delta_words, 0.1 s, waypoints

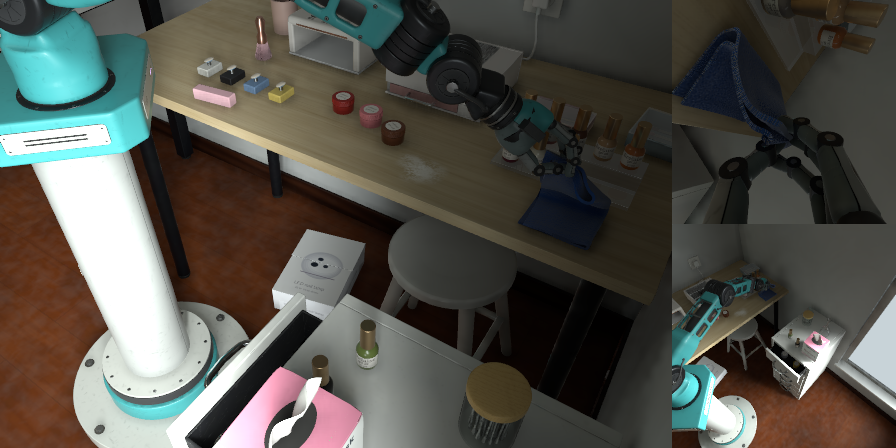R 330 513 682, 78 61 -14, 62 -71 34, 2, tips 0 -6 122, 19 1 122, 0 11 125, -19 -9 117. Camera 1389, -1 68 74, 100 2 0

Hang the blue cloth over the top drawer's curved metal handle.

R left 13 up 67 away 11 tipaway 4 cw 5 tipleft 3 close 2t500524484i500490494m500480492r500499500
